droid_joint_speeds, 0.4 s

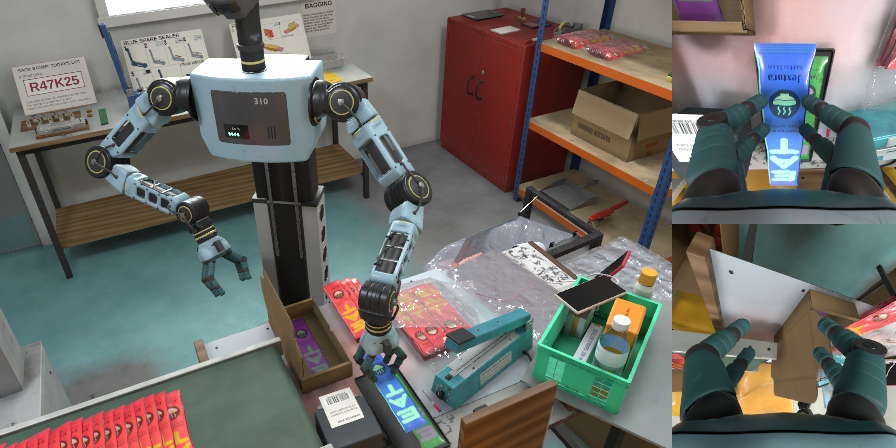R joints 16 53 -76 128 14 -46 -65, 289 -52 153, 31 48 -82, -84 55 0, 70, tips 19 -43 131, 19 43 131, -19 43 131, -19 -43 131. L joints 23 42 -34 72 47 -78 -44, 465 377 93, -1 2 -100, -58 82 3, 34, tips 19 26 131, 19 -25 131, -19 -25 131, -19 26 131. Torso joints 802. Base. Camera 1362 506 1114, -81 -19 -56, -20 98 -5

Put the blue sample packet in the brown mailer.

[0.00, 0.00, 0.00, 0.00, 0.00, 0.00, 0.00, 0.37, 0.000, 0.000, 0.000, 0.000, 0.000, 0.000, 0.000, 0.000, 0.000, 0.000, 0.000, 0.000, -0.04, 0.05, 0.02, 0.10, 0.01, -0.02, 0.04, 0.83, 0.000, 0.000, 0.000, 0.000, 0.000, 0.000, 0.000, 0.000, 0.000, 0.000, 0.000, 0.000, 0.000, 0.000, 0.000, 0.000]
